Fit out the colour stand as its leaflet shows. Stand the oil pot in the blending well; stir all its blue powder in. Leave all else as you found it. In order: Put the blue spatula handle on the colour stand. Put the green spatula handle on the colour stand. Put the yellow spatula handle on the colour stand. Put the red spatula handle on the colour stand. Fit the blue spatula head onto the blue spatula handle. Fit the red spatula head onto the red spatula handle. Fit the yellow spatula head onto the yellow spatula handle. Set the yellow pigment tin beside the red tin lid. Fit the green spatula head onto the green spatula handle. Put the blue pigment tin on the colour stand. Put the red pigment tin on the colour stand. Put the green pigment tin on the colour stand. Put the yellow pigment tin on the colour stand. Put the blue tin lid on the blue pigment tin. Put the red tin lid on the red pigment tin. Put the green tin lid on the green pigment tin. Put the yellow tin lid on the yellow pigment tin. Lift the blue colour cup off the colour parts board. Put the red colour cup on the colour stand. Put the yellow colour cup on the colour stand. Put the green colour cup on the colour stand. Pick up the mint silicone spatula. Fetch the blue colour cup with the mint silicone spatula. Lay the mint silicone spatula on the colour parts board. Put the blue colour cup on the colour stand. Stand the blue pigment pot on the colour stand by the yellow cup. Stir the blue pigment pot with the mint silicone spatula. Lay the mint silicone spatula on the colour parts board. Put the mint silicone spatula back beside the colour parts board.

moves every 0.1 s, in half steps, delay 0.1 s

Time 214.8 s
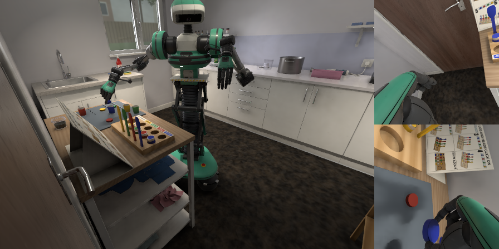C528 R363596521456590498505500400024t515519624i516571625m507545563r490543556l478542551e393551629 L542558470500600500523500597096t515512623i521394624m504394625r487393622l472396602e595565536

R587496426500490500500
R587498426500490500500t501511498i500490498
R587500426498490500500t501513498i501488498
R587502426498490500500t501515497i501486497
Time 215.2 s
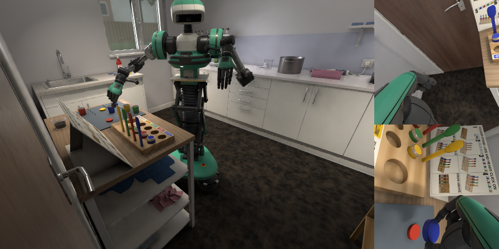C528 R381596506455589496511501401024t515520624i515571625m507545563r490543556l478542551e388552615 L542558470500600500523500597096t515512623i521394624m504394625r487393622l472396602e595565536

R587504426498490498500t501517496i502484496
R587504426500488498500t501519496i502482496
R587504426500488498500t502521495i503480495
R587504424500490498500
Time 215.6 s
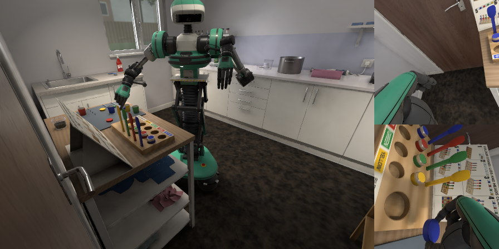C528 R399597491456590492519501402023t514520624i515571625m507545563r490543556l478542551e391561598 L542558470500600500523500597096t515512623i521394624m504394625r487393622l472396602e595565536

R587506424498490500500
R587506422498490500500
R585506422498488500500
R585504422500488498500
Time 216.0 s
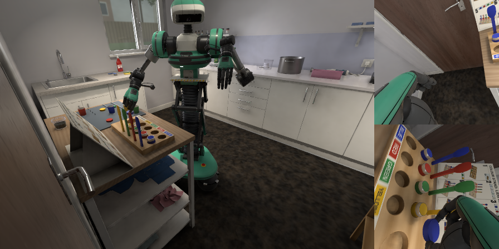C528 R417598475457590489526500403022t514521624i516571625m507545563r490543556l478542551e401569581 L542558470500600500523500597096t515512623i521394624m504394625r487393622l472396602e595565536

R583506422500490498500
R581508421498490498500
R581510419498490500500
R579510419498490500500
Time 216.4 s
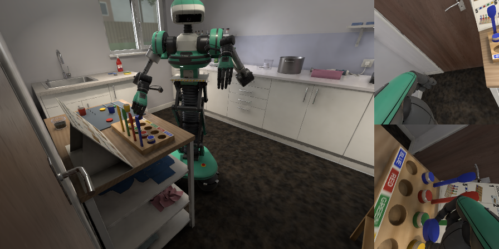C528 R434599459458590486533501405022t514521624i516571625m507545563r490543556l478542551e412571564 L542558470500600500523500597096t515512623i521394624m504394625r487393622l472396602e595565536

R577510417498490500500
R572512413498490498500
R566516411500490498500
R554520412500490498500
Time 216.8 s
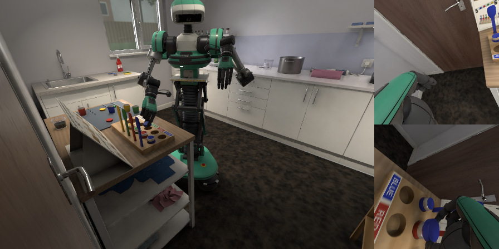C528 R450602441459590484539501408022t514521624i516571625m507545563r490543556l478542551e426566548 L542558470500600500523500597096t515512623i521394624m504394625r487393622l472396602e595565536

R535520424498492498500
R512520443498494498500
R496516466498496498500
R491512481
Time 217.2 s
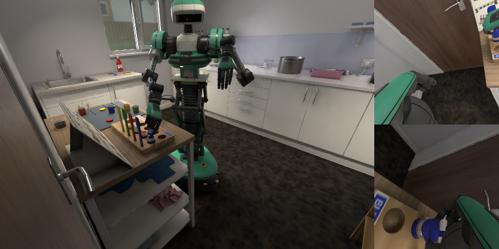C528 R454605429460590482543501410022t514521624i516571625m507545563r490543556l478542551e435559539 L542558470500600500523500597096t515512623i521394624m504394625r487393622l472396602e595565536

R493506490t502517497i502483496
R498504496t502511499i501489498
Rt501509499i500491498
hold
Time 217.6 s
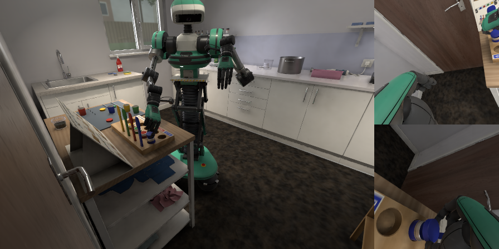C528 R454606428461590481544500410023t515520625i515571625m507545563r490543556l478542551e435558538 L542558470500600500523500597096t515512623i521394624m504394625r487393622l472396602e595565536

hold
R498500500
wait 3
R500502502
R500506502498500500500
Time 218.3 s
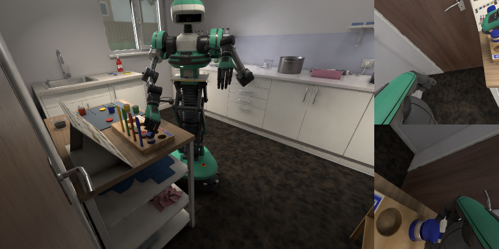C528 R454606427461590481544500410024t515520625i514572625m507545563r490543556l478542551e435559538 L542558470500600500523500597096t515512623i521394624m504394625r487393622l472396602e595565536

R498508502
R498510502
R500512502
R500514500
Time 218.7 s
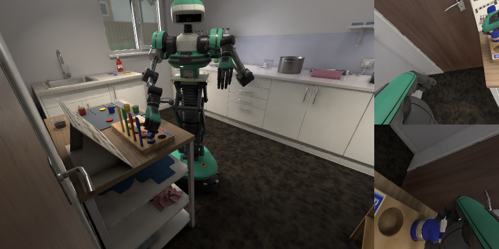C528 R453608428461590480544499410024t515520625i514572625m507545563r490543556l478542551e435559539 L542558470500600500523500597096t515512623i521394624m504394625r487393622l472396602e595565536

R500512500
R500510500
R500512500
R500512500
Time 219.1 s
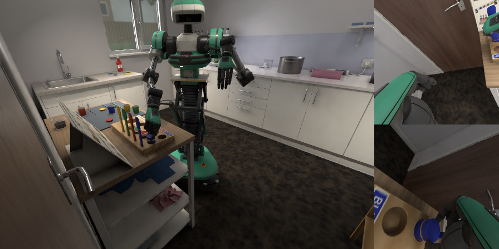C528 R454610428461590480544499410023t515520625i514571625m507545563r490543556l478542551e436559539 L542558470500600500523500597096t515512623i521394624m504394625r487393622l472396602e595565536

R500510500
Rt500511498i502490498
Rt501513498i503488498
R500506500t501515497i502486497
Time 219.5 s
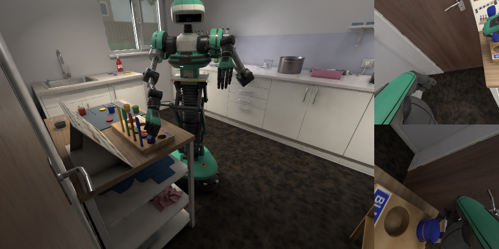C528 R453611428460590480544499410023t513520624i514571625m507545563r490543556l478542551e436559539 L542558470500600500523500597096t515512623i521394624m504394625r487393622l472396602e595565536

Rt502517496i503484496
Rt502519496i502482496
Rt503521495i503480495
Rt502516497i502485497
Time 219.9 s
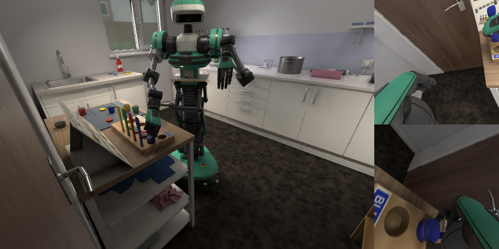C528 R453612428460590480544499410022t513521624i514571625m507545563r490543556l478542551e436559539 L542558470500600500523500597096t515512623i521394624m504394625r487393622l472396602e595565536

R500502502t501505499i501495499
R500500502t500499500i500501500
Rt500498500i500501500
Rt500498500i500502500
Rt500498500
R502496500t501495500i501506500m500499502r500499501l500499501
R504482504500498498500m500499505r500499502
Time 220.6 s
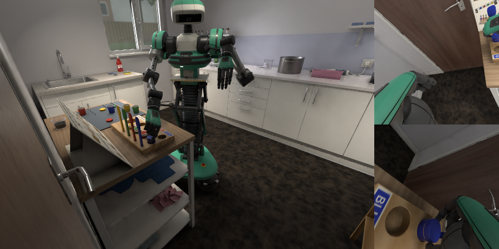C528 R454612428461590480544499410028t513517624i515575625m507545563r490543556l478542551e436560539 L542558470500600500523500597096t515512623i521394624m504394625r487393622l472396602e595565536

R507466512500496498500t502499500i501503500m500498507r500498506l501498505
R510452533502492498500t501497500i500504500m500499507r500499504l501499503
R512444555504486498500t501497500i500504500m500500506r500497504l500499503
R491448577506482496500r500499505l500499504
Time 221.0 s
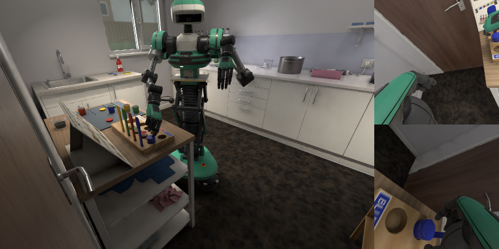C528 R456603434463590479548499413034t514513624i515581625m507543571r490541561l479540555e431563543 L542558470500600500523500597096t515512623i521394624m504394625r487393622l472396602e595565536

R466460588506482496500m499501503
R440476590508482495500l501500504
R425488585508480495500r500500502
R415496578508480495500
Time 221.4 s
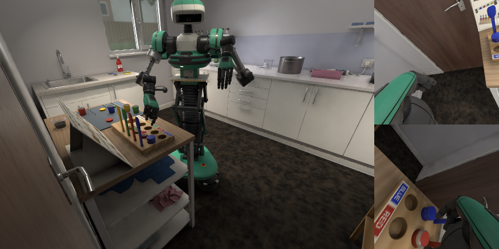C528 R446597451469592477560500420037t515511624i515582625m506544574r490540565l479539559e415568557 L542558470500600500523500597096t515512623i521394624m504394625r487393622l472396602e595565536

R411502574508480493500
R408506570508480493500
R406510566506482496500
R406512564506482496500
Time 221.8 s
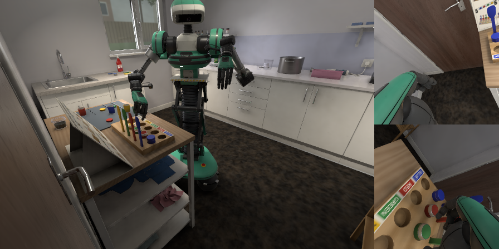C528 R428598465475594477570501429037t515511624i515582625m506544574r490540566l479539560e400566571 L542558470500600500523500597096t515512623i521394624m504394625r487393622l472396602e595565536

R404514562506480494500
R404516560506480494500
R402518559508482495500
R402518559508482495500
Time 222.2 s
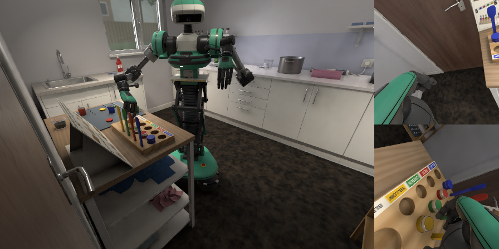C528 R409602477481595477579501439037t515511624i515582625m506544574r490540566l479539560e391560583 L542558470500600500523500597096t515512623i521394624m504394625r487393622l472396602e595565536

R404516558506480494500
R406518560506480494500
R406518560506482496500
R406520560504486498500
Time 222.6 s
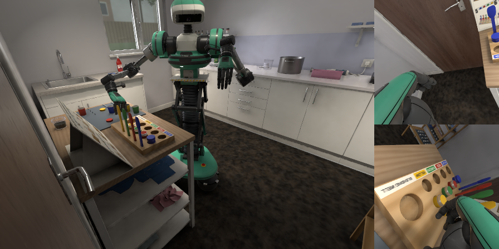C528 R390605489487597478586500450037t515511624i515582625m506544574r490540566l479539560e386555591 L542558470500600500523500597096t515512623i521394624m504394625r487393622l472396602e595565536

R408520558504490498500
R411520556
R421520549
R440520538
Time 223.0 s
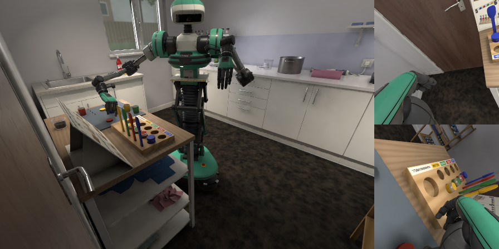C528 R372610500490597479589499454037t515511624i515582625m506544574r490540566l479539560e384552594 L542558470500600500523500597096t515512623i521394624m504394625r487393622l472396602e595565536

R462518525
R479512513
R488506507
R494502504
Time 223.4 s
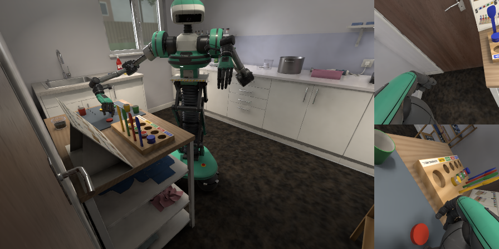C528 R366613504489597479589500453037t515511624i515582625m506544574r490540566l479539560e384552595 L542558470500600500523500597096t515512623i521394624m504394625r487393622l472396602e595565536

hold
hold
R500500500
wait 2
R500512500498500500500
R500524500
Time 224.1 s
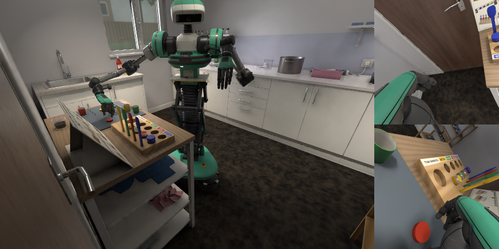C528 R366613504489597479588500453037t515511624i515582625m506544574r490540566l479539560e384552595 L542558470500600500523500597096t515512623i521394624m504394625r487393622l472396602e595565536

R500534502
R500532500
R500528500
R500520500t500503500i500497500
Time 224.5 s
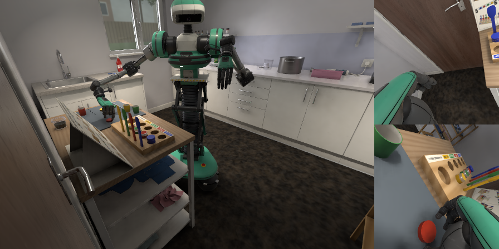C528 R366619504489597479588499453037t515511624i515582625m506544574r490540566l479539560e386555593 L542558470500600500523500597096t515512623i521394624m504394625r487393622l472396602e595565536

R500512500t500509500i500492500
R500508500500502502500t501512500i500488500
Rt500511500i500488500
R498504502t500503500i500494500
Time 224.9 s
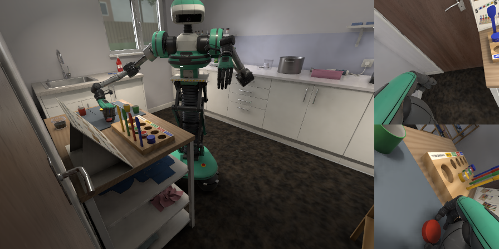C528 R366621504489597478588500453025t515520624i515577626m506544574r490540566l479539560e386555593 L542558470500600500523500597096t515512623i521394624m504394625r487393622l472396602e595565536

Rt500503499i501493499m500500499r500500499l500500499
R496504500500500500500t501511497i502486497m501500497r500500497l500500497
Rt502518496i503479495
Rm500500497r500500497
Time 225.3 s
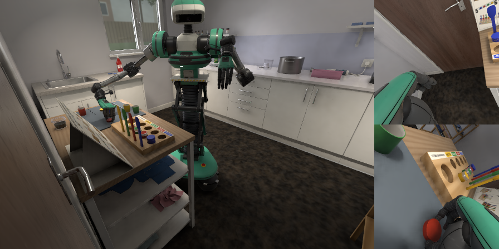C528 R366621504489597478588499453022t515522624i515575625m506544572r490540564l479539558e386556593 L542558470500600500523500597096t515512623i521394624m504394625r487393622l472396602e595565536

R498504502t501518496i502478495m500500497r500500497l501501498
Rm500500497l501501498
Rm500500497r500500497l501501498
R500492500m500500497r500500497l500500498
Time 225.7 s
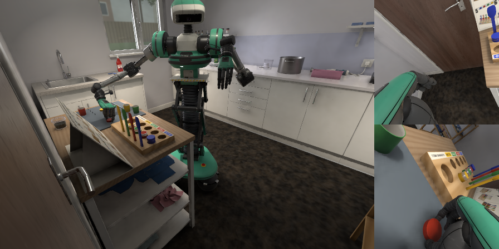C528 R366622504489597478588499453021t515523624i514574625m506544569r490540561l479540555e386556593 L542558470500600500523500597096t515512623i521394624m504394625r487393622l472396602e595565536

R504474498
R519456487t502516496i503483496m500500497r500501497l500500498
R544446473t501510498i502489498m500500497l500501498
R567448457t501508499i502491499
